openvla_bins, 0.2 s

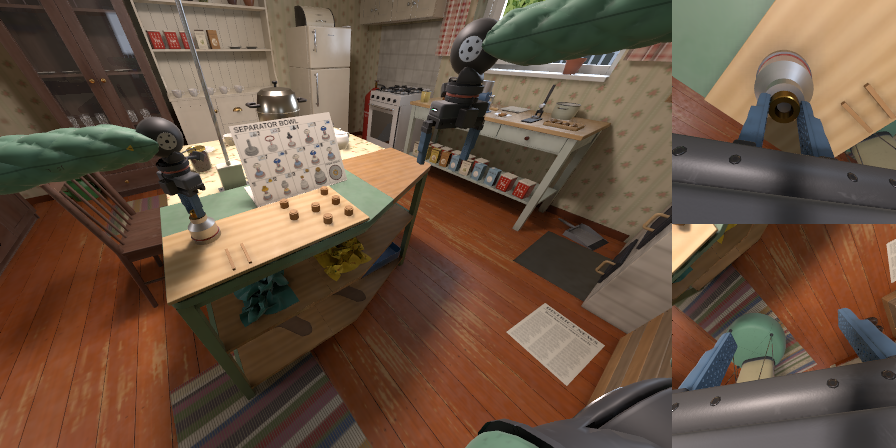R 264 -166 551, 0 79 61, 97 -14 18, 110. L -409 -38 652, 0 79 62, 89 28 -35, 30. Camera 1263, 0 -79 -62

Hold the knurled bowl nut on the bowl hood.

128 128 128 128 128 128 255 127 128 128 128 128 129 93
